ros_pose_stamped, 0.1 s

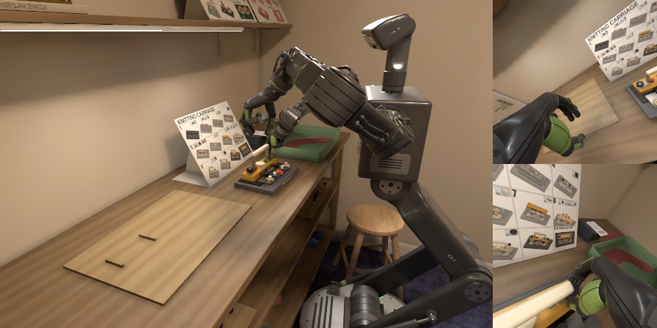R 456 -228 78, 20 10 -98, 45 -89 0, 21, tips 15 29 124, 24 64 125, 6 65 125, -10 41 60, -22 40 54. L 393 191 304, -1 0 -100, -100 1 1, 31, tips 15 -23 124, 24 -69 125, 6 -70 125, -10 -40 66, -21 -39 60. Base. Camera 149 1107 574, 28 -89 -37, -96 -29 -1
right_pose: {position: {x: 0.4559, y: -0.2276, z: 0.0778}, orientation: {x: -0.967, y: -0.232, z: -0.107, w: 0.025}}
right_gripper: {position: 0.0212}
right_thumb: {thumb_x: 0.0149, thumb_y: 0.0287, thumb_z: 0.1244}
right_index: {index_x: 0.0241, index_y: 0.0644, index_z: 0.1250}
right_middle: {middle_x: 0.0060, middle_y: 0.0655, middle_z: 0.1252}
right_ring: {ring_x: -0.0099, ring_y: 0.0414, ring_z: 0.0597}
right_little: {little_x: -0.0217, little_y: 0.0400, little_z: 0.0544}
left_pose: {position: {x: 0.3935, y: 0.1909, z: 0.3043}, orientation: {x: 0.704, y: -0.710, z: -0.003, w: 0.004}}
left_gripper: {position: 0.0313}
left_thumb: {thumb_x: 0.0149, thumb_y: -0.0233, thumb_z: 0.1240}
left_index: {index_x: 0.0236, index_y: -0.0694, index_z: 0.1252}
left_middle: {middle_x: 0.0057, middle_y: -0.0699, middle_z: 0.1251}
left_ring: {ring_x: -0.0097, ring_y: -0.0402, ring_z: 0.0660}
left_little: {little_x: -0.0214, little_y: -0.0388, little_z: 0.0597}
base: {forward: 0.0000, left: 0.0000, turn_left: 0.000}

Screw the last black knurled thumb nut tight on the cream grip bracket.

right_pose: {position: {x: 0.4558, y: -0.2275, z: 0.0777}, orientation: {x: -0.966, y: -0.233, z: -0.105, w: 0.024}}
right_gripper: {position: 0.0195}
right_thumb: {thumb_x: 0.0150, thumb_y: 0.0287, thumb_z: 0.1243}
right_index: {index_x: 0.0239, index_y: 0.0645, index_z: 0.1248}
right_middle: {middle_x: 0.0061, middle_y: 0.0653, middle_z: 0.1251}
right_ring: {ring_x: -0.0099, ring_y: 0.0415, ring_z: 0.0600}
right_little: {little_x: -0.0213, little_y: 0.0400, little_z: 0.0545}
left_pose: {position: {x: 0.3934, y: 0.1910, z: 0.3042}, orientation: {x: 0.704, y: -0.710, z: -0.003, w: 0.004}}
left_gripper: {position: 0.0315}
left_thumb: {thumb_x: 0.0148, thumb_y: -0.0233, thumb_z: 0.1240}
left_middle: {middle_x: 0.0057, middle_y: -0.0701, middle_z: 0.1243}
left_ring: {ring_x: -0.0097, ring_y: -0.0403, ring_z: 0.0656}
left_little: {little_x: -0.0212, little_y: -0.0387, little_z: 0.0597}
